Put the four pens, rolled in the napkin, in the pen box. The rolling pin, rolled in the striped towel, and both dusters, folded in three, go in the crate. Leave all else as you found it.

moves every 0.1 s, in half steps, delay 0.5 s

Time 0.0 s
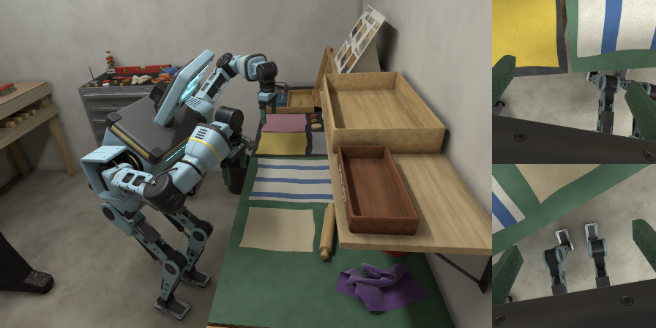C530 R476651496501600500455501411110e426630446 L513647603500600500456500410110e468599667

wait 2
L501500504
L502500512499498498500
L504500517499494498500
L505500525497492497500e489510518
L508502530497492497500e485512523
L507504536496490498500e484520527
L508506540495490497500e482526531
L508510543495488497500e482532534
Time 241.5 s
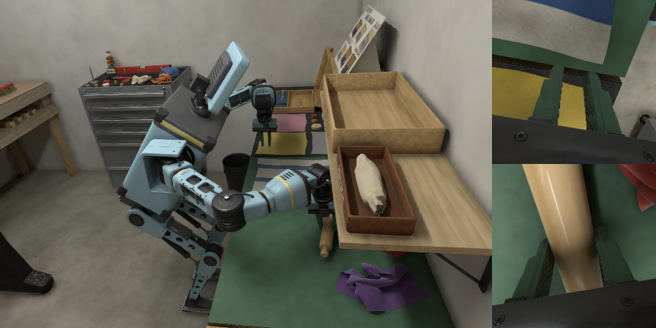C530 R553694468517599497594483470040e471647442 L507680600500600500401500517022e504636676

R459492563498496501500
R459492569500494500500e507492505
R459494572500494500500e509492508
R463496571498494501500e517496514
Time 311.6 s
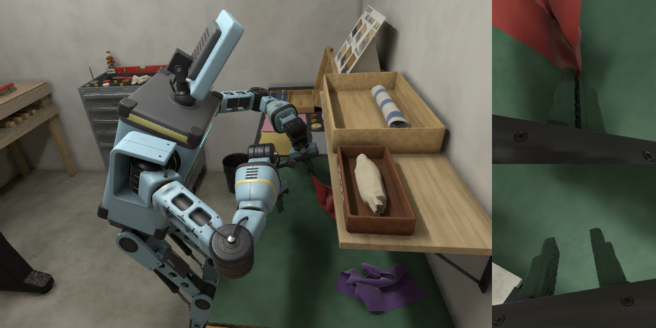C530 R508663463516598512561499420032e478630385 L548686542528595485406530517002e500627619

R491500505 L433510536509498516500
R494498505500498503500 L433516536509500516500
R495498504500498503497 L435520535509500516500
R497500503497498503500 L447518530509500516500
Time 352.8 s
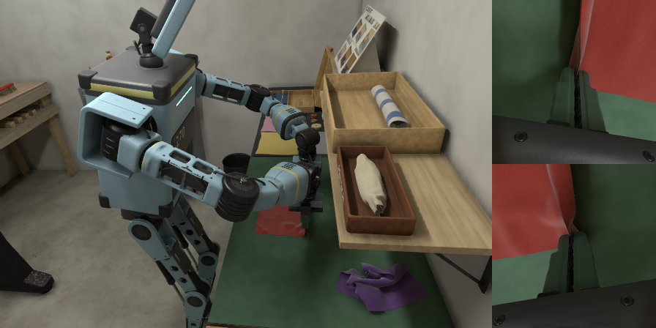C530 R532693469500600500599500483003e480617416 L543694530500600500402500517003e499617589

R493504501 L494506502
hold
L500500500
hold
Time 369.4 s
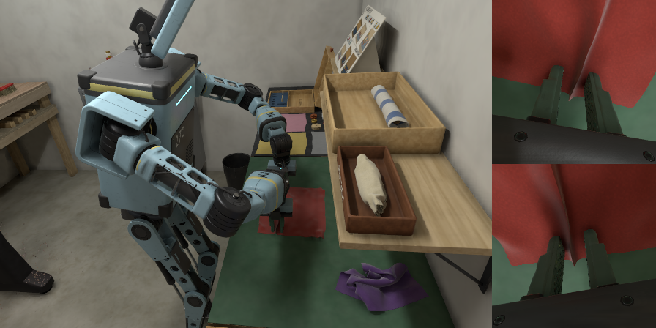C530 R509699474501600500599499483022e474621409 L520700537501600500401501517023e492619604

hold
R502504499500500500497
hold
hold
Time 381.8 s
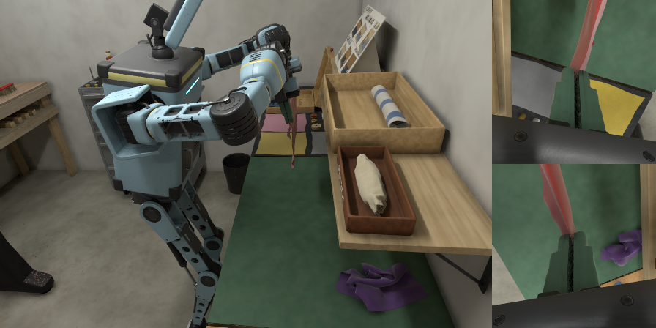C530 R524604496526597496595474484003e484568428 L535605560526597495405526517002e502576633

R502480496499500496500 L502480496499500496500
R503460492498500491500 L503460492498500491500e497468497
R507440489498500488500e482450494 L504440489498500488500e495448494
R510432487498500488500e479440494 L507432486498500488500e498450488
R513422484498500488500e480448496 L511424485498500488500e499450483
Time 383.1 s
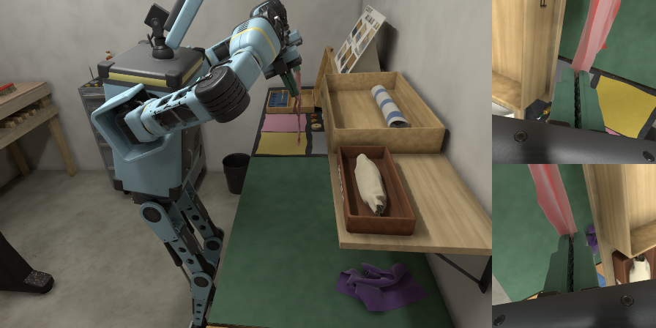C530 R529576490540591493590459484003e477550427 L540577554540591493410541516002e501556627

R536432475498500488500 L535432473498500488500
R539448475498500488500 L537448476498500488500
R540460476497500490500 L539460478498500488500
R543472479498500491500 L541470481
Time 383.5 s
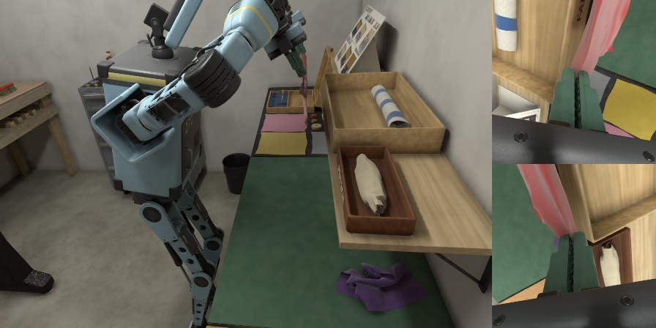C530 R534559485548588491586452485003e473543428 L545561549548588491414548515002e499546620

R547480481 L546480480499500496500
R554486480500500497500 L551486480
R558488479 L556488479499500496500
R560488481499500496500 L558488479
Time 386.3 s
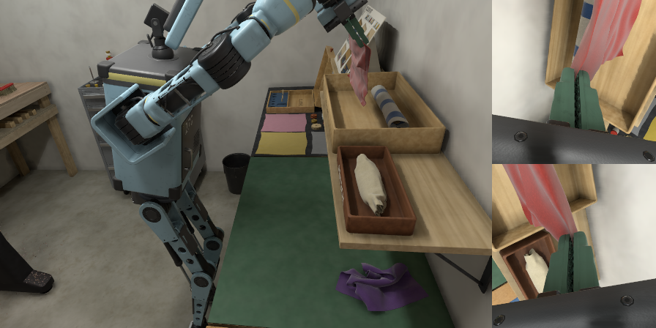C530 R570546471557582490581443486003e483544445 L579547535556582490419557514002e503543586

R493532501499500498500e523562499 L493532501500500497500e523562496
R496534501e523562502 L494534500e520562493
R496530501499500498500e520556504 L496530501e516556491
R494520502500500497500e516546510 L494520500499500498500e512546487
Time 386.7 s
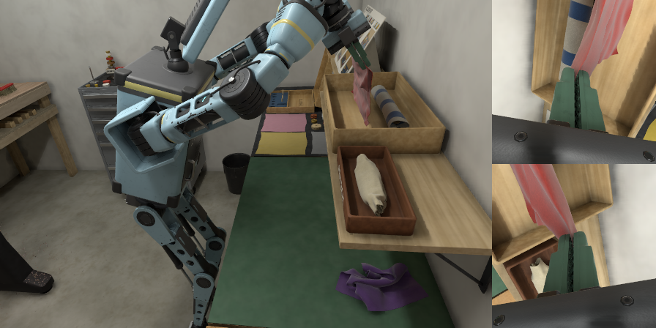C530 R571559471556582490581443486003e492562441 L581560535556582490419557514002e513562588

R494508502500502497500e513534512 L494510500500500497500e507534484
R496498501e508514512 L496498501e501514489
R497496500499500498500 L497494500
L500502500
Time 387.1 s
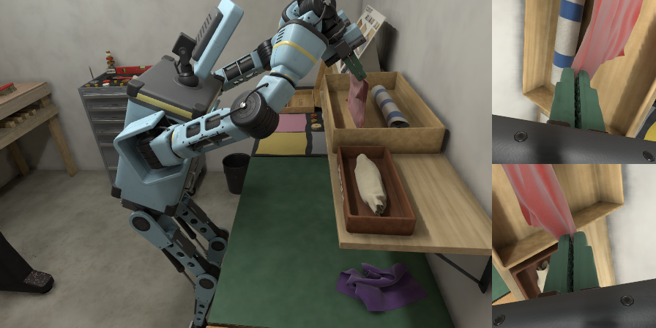C530 R570566471557582490581442486003e496575441 L579567535557582490420558514002e518575587

hold
hold
hold
hold
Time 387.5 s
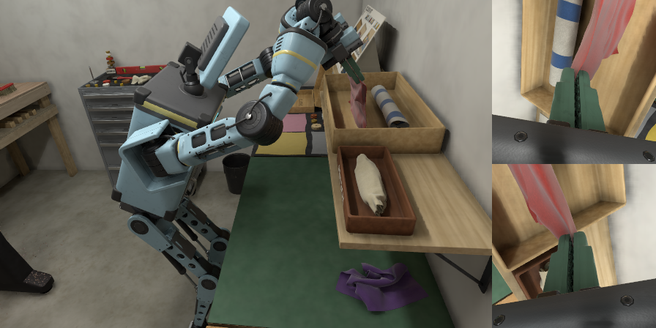C530 R569566471558581490580441486003e498580443 L578567535558581490420559514002e518579585

hold
R503508500 L503510500
R504518499 L504518499e505510512
R507526499e500510484 L506524498e505510515
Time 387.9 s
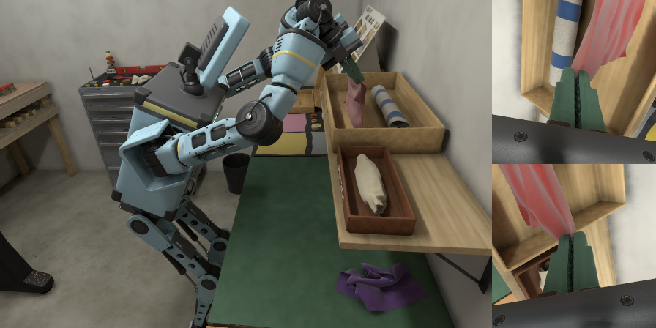C530 R569566471558581490580441486003e498580443 L578567535558581490420559514002e518579585

R507526499e496508483 L507526496e506510513
R509526498e498508486 L512528498e505512512
R513522497e499506490 L514522498e503506510
R519524497e498502491 L519522497e502504509
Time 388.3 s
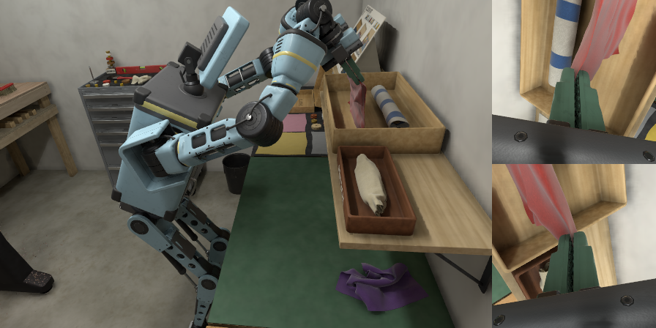C530 R569568471558581490580441486003e498581442 L579569535558581490420559514002e519580586

R521522497e495496491 L522522495e501504504
R522524495e495494491 L523524496
R523522493 L523524496
R525524495 L525526495
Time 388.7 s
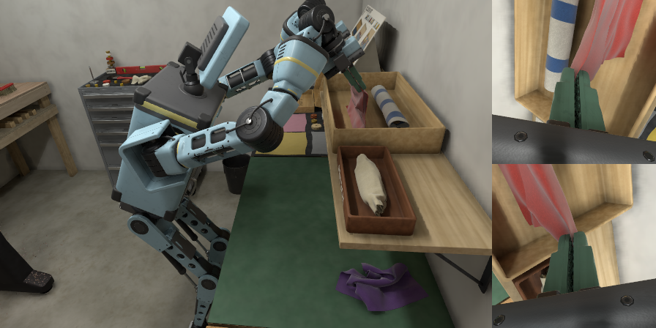C530 R571573470558581489580441486003e498583439 L581575535558581490420559514002e520582588

R526528496 L526528494
R527532495500500500500 L527530495
R529534494 L529530494498500501500
R529534494 L530532492
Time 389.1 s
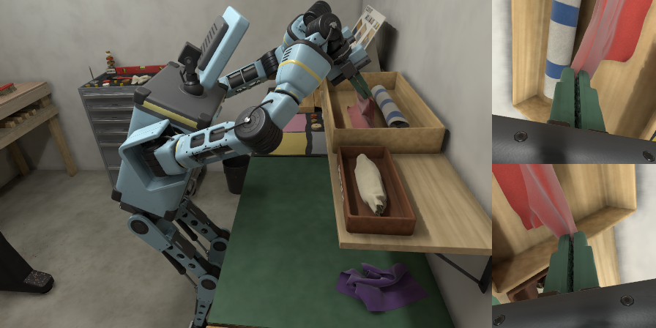C530 R576578469558581489580441486003e497582437 L586579534558581490420558514002e520583588

R532532494500500500500 L532534494
R532532494 L530532495
R529532497501500502500 L530532495
R525528495 L526528494
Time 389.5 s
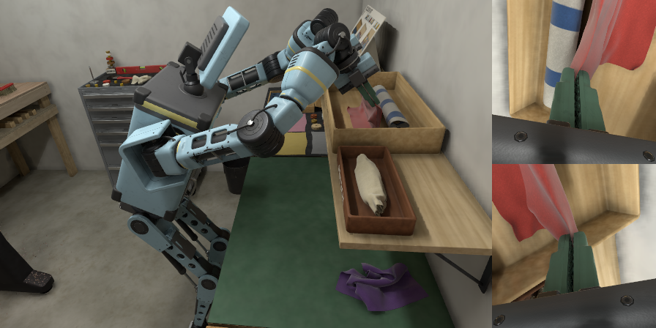C530 R582585469558581490580442486003e499586438 L592586533557581490420558514002e521586587

R522524495 L522524495500500500500
R519518497 L517518496
R514514498498500501500 L514514498
L507506499500500500500
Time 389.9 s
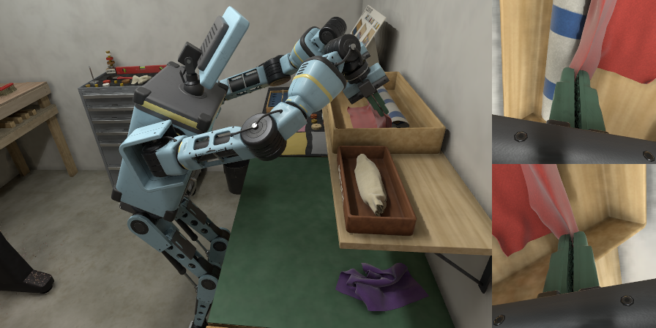C530 R588592467557582490580442485003e501588440 L598593532557582490420558514002e522589584

R502502499
hold
hold
hold
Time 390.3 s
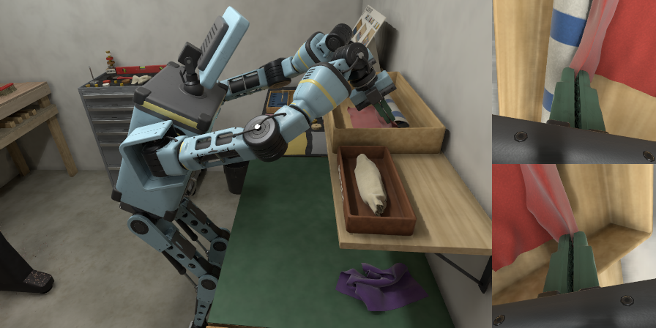C530 R592596467556582490581443486003e502590443 L602597531557582490420558514002e522590582

hold
R496502501501500504500 L496502501501500504500
R488502502501500507500 L488504502502500509500
R483504504502500509500 L483506501502500512500
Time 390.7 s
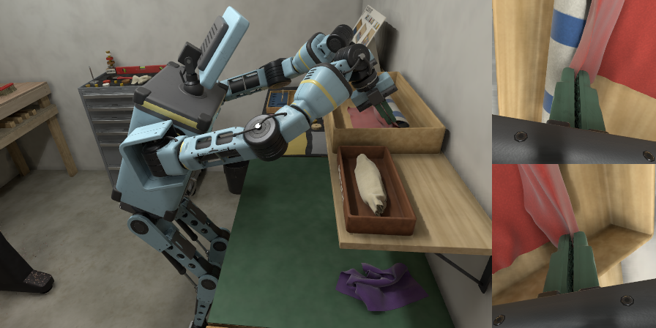C530 R593596467556582490581443486003e502590443 L602597531557582490420558514002e522590581

R480506504502500512500 L481506506502500512500
R480508504502500512500 L480508504502500512500
R480510504502500512500 L478510505502500512500
R480512504503500513500 L480512504503500513500
R480512504503500516500 L481512506505500515500
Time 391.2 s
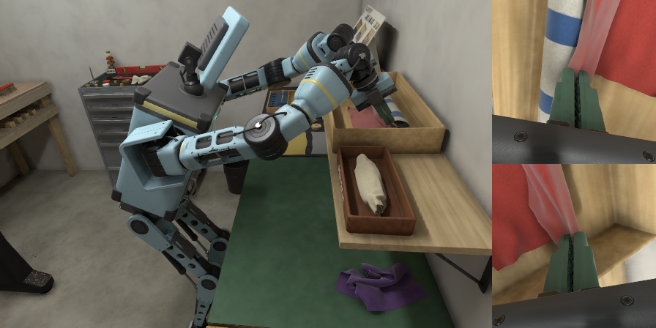C530 R591597467553585490583447485003e502590443 L600598531552585491417553515002e521589580

R480514504503500516500 L481514503503500516500
R480516504503500516500 L480516504503500516500
R481518503503500516500 L480518504503500516500
R481518503503500516500 L481518503503500516500
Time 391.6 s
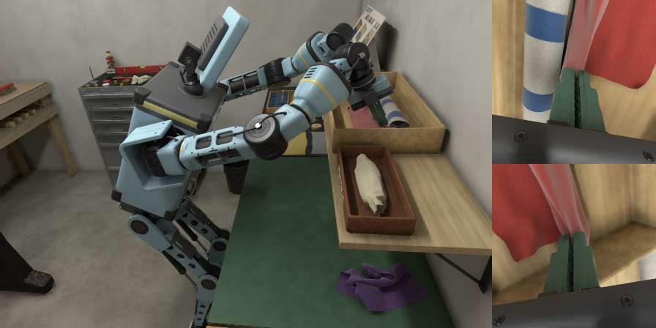C530 R586599468545589492588454484003e502590443 L596600532545589492412545515002e521590580

R481518503503500516500 L481518503502500514500
R483518504503500513500 L483518504503500513500
R483518504502500512500 L483518504503500513500
R483518504502500512500 L483518504502500512500
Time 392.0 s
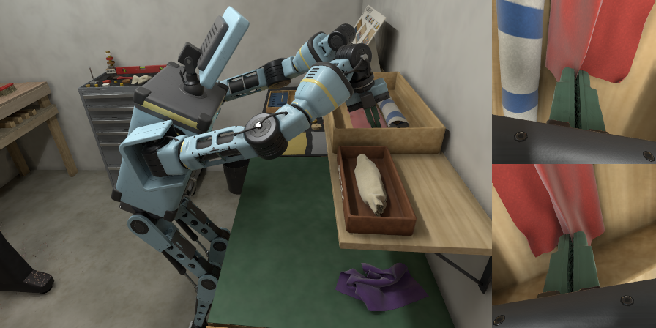C530 R582602468534594494592465484003e502590445 L592603533534594494408535516002e521589579

R484516503502500512500e500500497 L485514505503500510500
R488512502502500509500 L490512503502500509500
hold
R499504498500500503500
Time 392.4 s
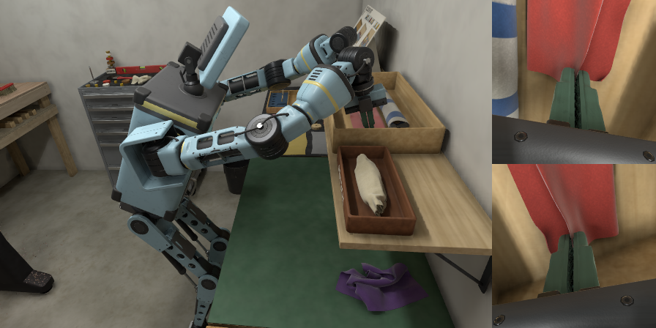C530 R578606469524597496596476483003e503591445 L587608533524597495404524517002e521590578

hold
hold
R497502500500500500514e496496493 L497502500501500502514e500502500
R493502501501500502515e492494488 L493502501500500503515e502502506
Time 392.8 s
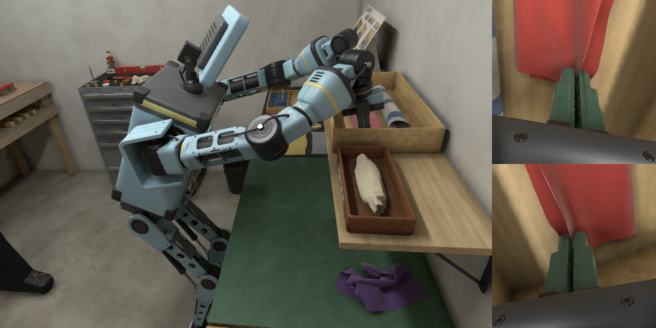C530 R576608470519598497597481483003e503592445 L585610534519598496403519517002e522591578

R490502501e494498487 L491502502e505502512
R490502503501500502508e497498490 L490502503500500500508e503498513
R490502503e495496488 L488502502501500502500e503498516
R488504502e495498485 L488504502
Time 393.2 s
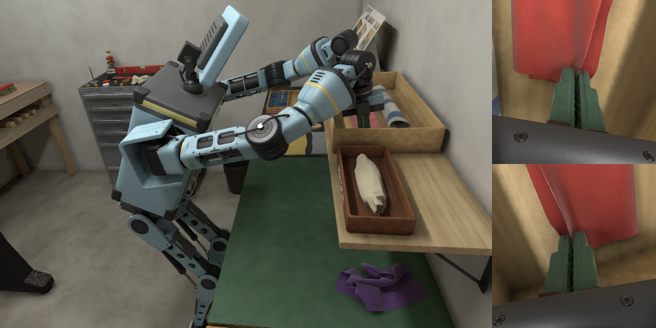C530 R576609470518598497597481483005e503591445 L585610534519598497403519517007e522591578

R488504502498500501500e495496488 L488502502
R487504503e495498488 L487504503e506500519
R487500503e493494485 L487500503e504496523
R486506502e493498482 L487506503e503502521
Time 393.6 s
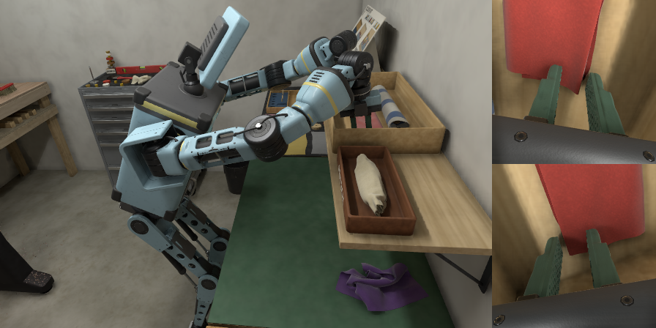C530 R573609470517598497597482483026e502590442 L583610534517598497403518517026e522592581

R488502502e490496485 L487502500e503498516
R488498502e492494488 L490498503e502494514
R491494502502500499500e494492490 L491494502500500500500e498492510
R494484502500500497500e492484494 L493486501500500497500e499486511
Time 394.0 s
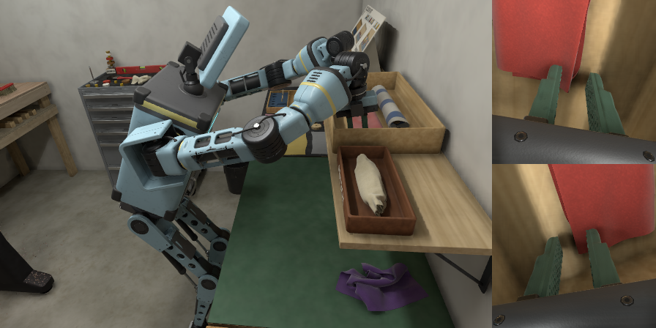C530 R571610471517598497597483483026e500590439 L580611535517598497403518517026e523592584

R494482500499500496500e492482494 L496482501499500496500e496484511
R497476500499500496503e490480495 L496476501498500494503e493480511
R500470500499500493500e492480499 L498470501499500493500e494472508
R503462500499500490500 L502460499498500491500e488464508
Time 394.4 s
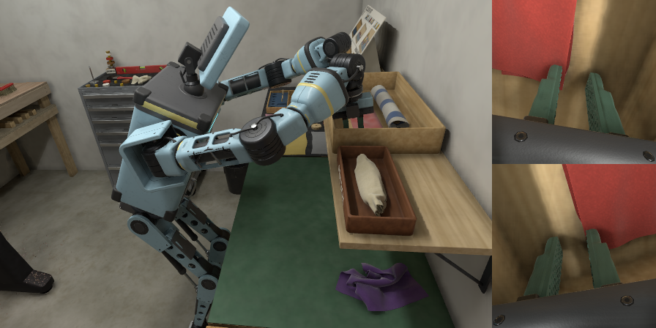C530 R568609471518598497597482483026e499588436 L578610535517598497403518517026e522591587

R504456499498500488500 L504456499498500488500
R506452498498500488504 L506454498497500487504
R507450499497500487500 L507452499497500487500
R507454499497500487500 L507454499498500488500
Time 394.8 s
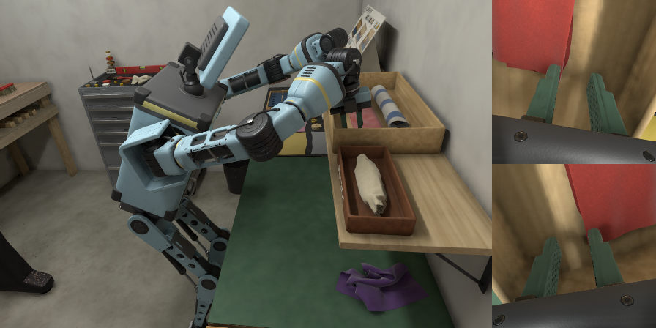C530 R568604471521598496596478483029e497584435 L577605535522598496404522517029e521587590

R507462499498500488500 L506462498498500488500
R504474499499500490500 L506472498498500488500
R504486499 L504486499
R502494499499500498503 L503494500499500498503
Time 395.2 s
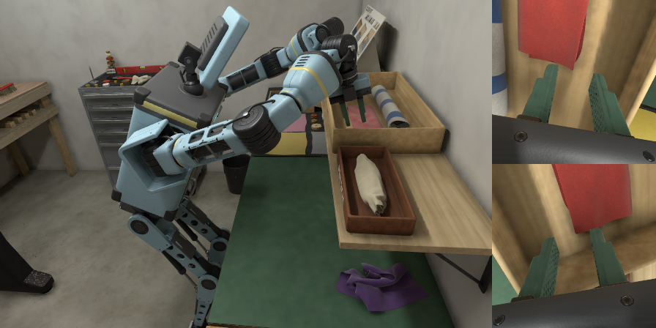C530 R569594471530595495594470483033e496579436 L579596535530595494406531517033e519581590

L500500500
hold
hold
hold
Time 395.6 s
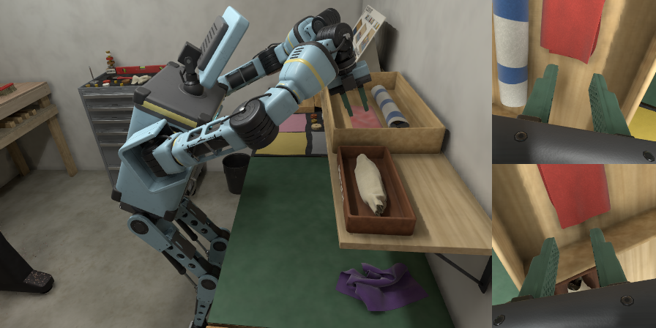C530 R570588471536593494591463484033e495577437 L580589535537593493409538516033e518578590

R474498504502504499500 L478498505500496500500e497494521
R446496504503508497500e474492454 L451496510497492500500e493486548
R422494501505512496500e458482438 L429494516496490498500e486476564
R409496501506512498500e448474436 L419498516496490498500e477472569
R404498498506514498500e449482441 L414500516494490500500e477472562
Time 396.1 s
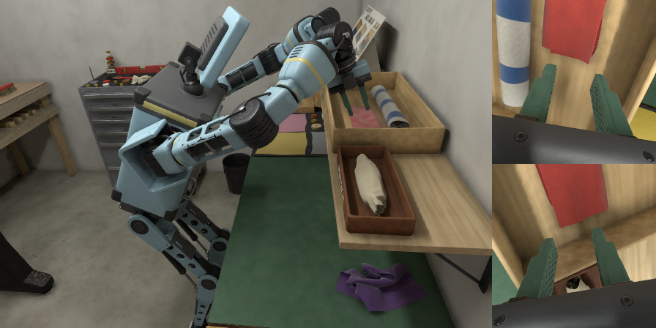C530 R570588471536593493592463484036e495577437 L580589535537593493409538516036e518578590

R405496494506514498500e455492447 L414498516494488500500e480480554
R414498492506514498500e461498454 L421500515494488500500e485490541
R423500490507516499500e463500460 L429500513494488502500e489494533
R435510485510518502500 L437510509492488506500
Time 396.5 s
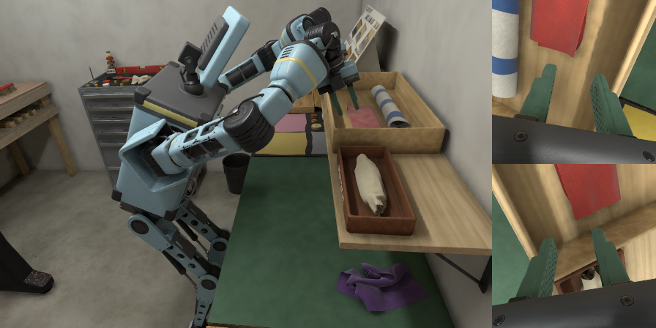C530 R558587471538592493589461477036e487574425 L569589537538592493408539510036e515574602

R443522480514520504500 L444520503492488509500
R448542473516524507500 L449538499493490514500
R450556469516526507500 L449550493492490515500
R452570465516526507500 L451564489489488515500
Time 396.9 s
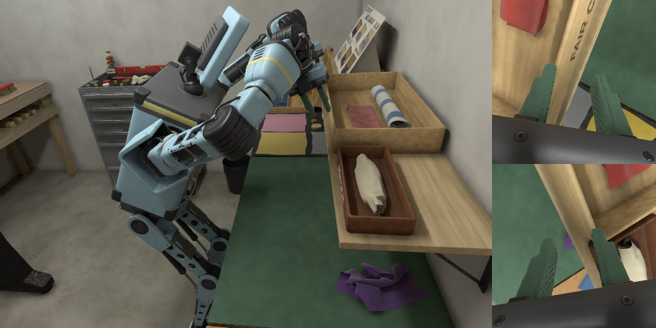C530 R539587470540591493585460467036e478573415 L551588540540591493409541501036e512571612

R455578462518524506500 L453572488490488513500
R459584461518524506500e443550446 L460576484492488515500e511530509
R462588459516526507500 L466578482492488515500e511530507
R472584458515526505500 L474576482490490513500
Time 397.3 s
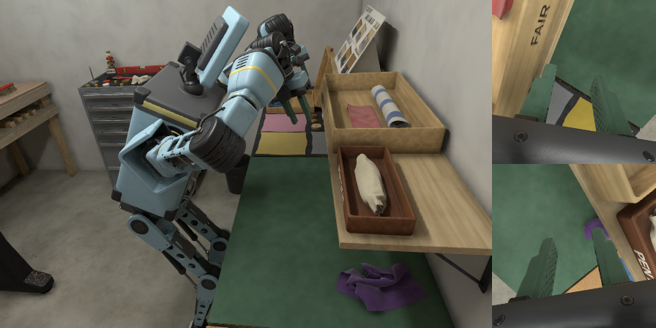C530 R527593465537593496579466449036e471578405 L539594540534593491406534491036e512574615

R481580459515524505503 L482570482492492512500
R491576458512522505500 L489564481495494510500
R496576456508522503506 L495562478495496507497
R504580452505524503500 L496564477495496507497
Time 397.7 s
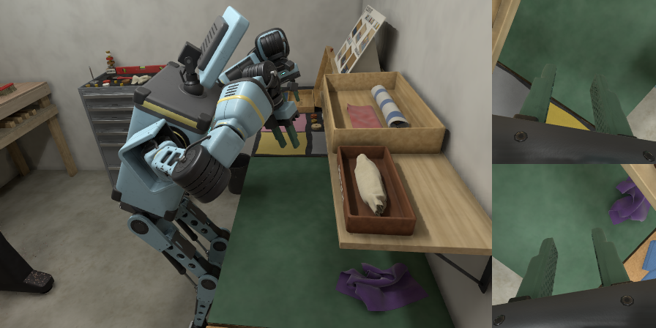C530 R517610456533594501569477432036e460589394 L530609537526596487405523480036e515580617

R507584449505524503510 L496566477495496507500e511528488
R513586447505524503500 L496566477497496505500e512528487
R517584446505524503504 L496564477497498505500
R520586446504524505500 L495566475498498507500
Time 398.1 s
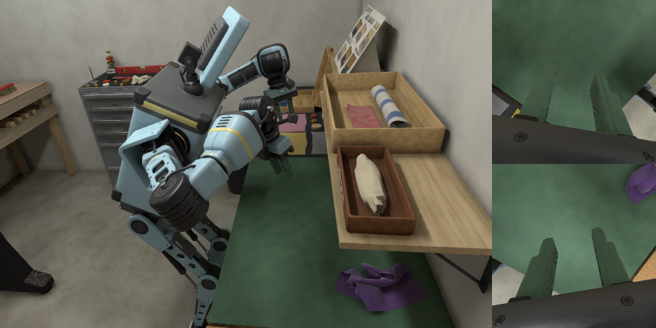C530 R514628447530595505556486419036e449600387 L526624533519597483405514473034e518588617

R521584448504524505503 L496564477497496505500
R521578451505522503500e494514500 L497560479497496505500
R522572452505522503504e496508498 L496554480497498505497
R522562458504520502500 L497546481497498505497
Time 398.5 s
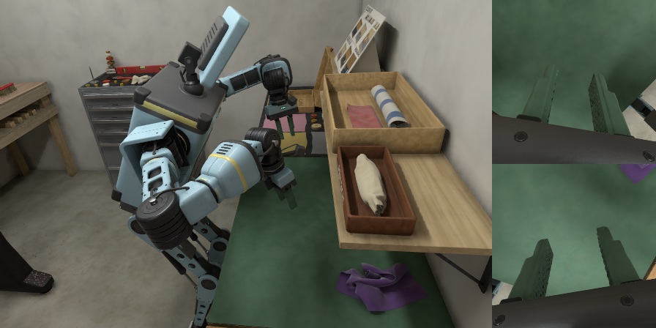C530 R516646436529596504541491409050e442607385 L525638528516597481405509470033e520595614

R520556465504520502503 L497540484497498505500
R518544472504518502500 L497530487497498503500
R514532480504516502500 L498524491497498503500
R508516491 L499512496
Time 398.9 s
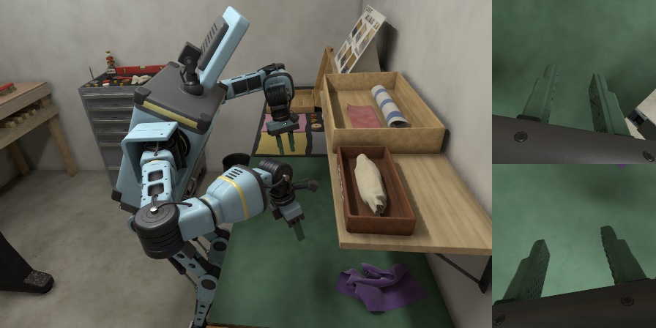C530 R521663425526597503525496403057e440610384 L524652523512597479405505468033e522603610

R503504497
R500500500
L500500500
hold
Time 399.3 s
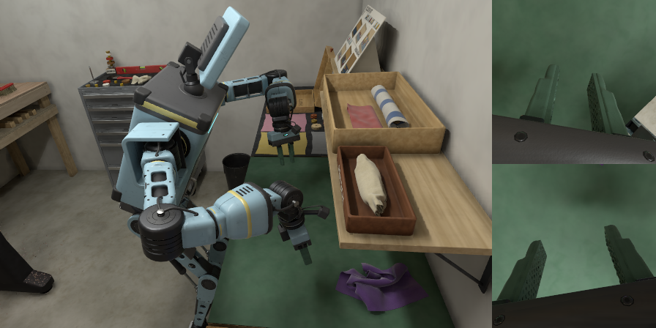C530 R525674418524597503511500401060e442613385 L524660520509597478406501467030e523608608

hold
B500499500
R500500503
R501500504 B500498500
R502500506 B500497500
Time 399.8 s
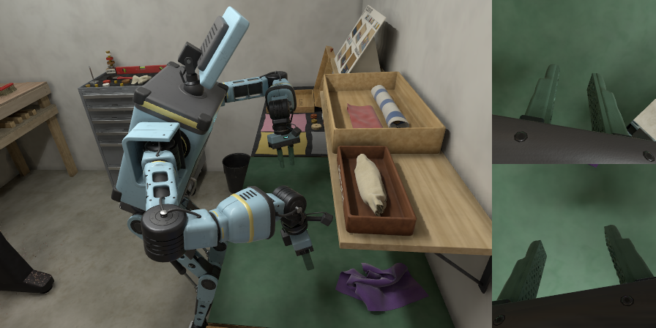C530 R526676417524597503509500400060e442613385 L524661519508597477406500466030e523608609

R502500509 B500495500
R501500510 B500494500
R502500512 B500493500
R505500515 B499492500
R504500517 B499491500
